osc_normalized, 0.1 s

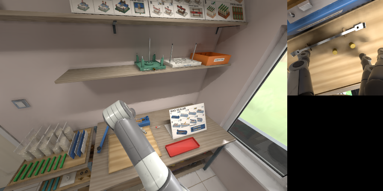R 624 62 56, -1 -3 -100, -42 -91 3, 152, tips 0 -92 176, 30 124 157, 0 90 178, -30 124 157. Base. Camera 26 131 886, 81 -25 -53, -29 -96 0

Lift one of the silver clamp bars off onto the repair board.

[0.006, -0.002, 0.100, 0.000, 0.000, 0.028, -0.82, 0.000, 0.021, -0.001, 0.000, 0.000, 0.000, 0.000, -0.024, 0.000, 0.000, 0.000, 0.000, 0.000, 0.000, 0.000]
